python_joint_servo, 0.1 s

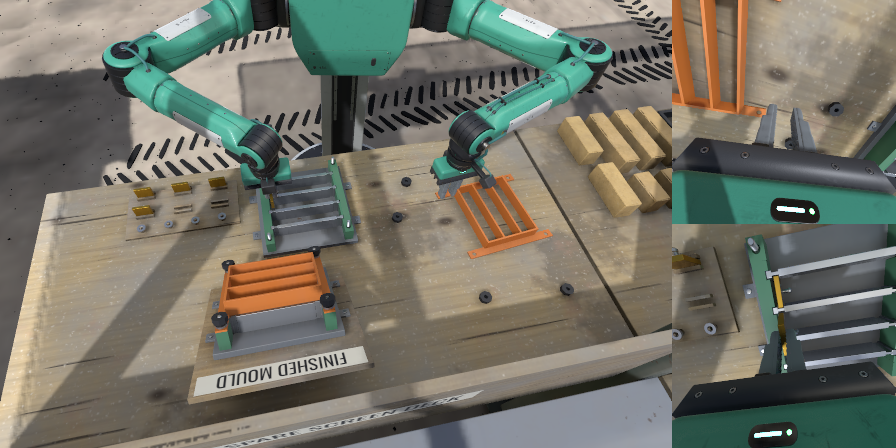R joints 94 43 -97 102 -81 92 48, 555 -206 108, -16 -3 -99, -19 98 0, 7. L joints 92 51 -93 109 91 -88 -105, 557 244 115, 0 0 -100, 29 -96 0, 19. Torso joints 607. Base. Camera 1188 -58 953, -54 2 -84, 1 100 1
right.servo_j([1.638, 0.743, -1.687, 1.777, -1.414, 1.600, 0.834])
right.gripper.move(0.007)
left.servo_j([1.611, 0.884, -1.626, 1.897, 1.585, -1.538, -1.831])
left.gripper.move(0.019)
torso.move(0.607)
base.move(0.000, 0.000, 0.000)

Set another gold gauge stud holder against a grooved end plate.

right.servo_j([1.631, 0.741, -1.690, 1.775, -1.422, 1.595, 0.835])
right.gripper.move(0.000)
